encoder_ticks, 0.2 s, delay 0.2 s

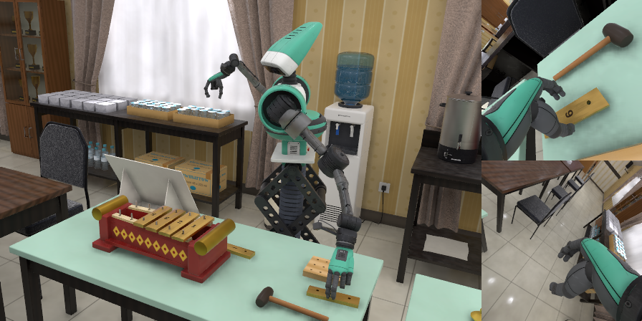R joints 44 63 -7 119 59 -104 37, 449 -346 464, 1 1 -100, 98 -19 1, 54, tips 15 12 125, 24 81 125, 7 81 126, -10 40 66, -21 39 59. L joints -49 8 81 67 71 -39 -26, -223 693 41, 0 0 -100, -18 -98 0, 60, tips 15 -9 125, 24 -84 126, 6 -85 126, -10 -40 66, -21 -39 60. Torso joints 322. Base. Camera -136 1982 867, 17 -94 -30, -98 -19 4
2549,2762,1970,3407,2722,862,2474,54,15,12,125,24,81,125,7,81,126,-10,40,66,-21,39,59,1493,2134,2966,2814,2860,1601,1747,60,15,-9,125,24,-84,126,6,-85,126,-10,-40,66,-21,-39,60,322,0,0,2048

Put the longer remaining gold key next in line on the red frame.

2549,2762,1969,3407,2722,862,2474,53,15,13,125,23,81,125,7,82,126,-10,40,65,-21,40,59,1502,2133,2965,2799,2874,1607,1717,61,15,-9,125,24,-84,126,6,-85,126,-10,-40,65,-21,-39,60,322,0,0,2048
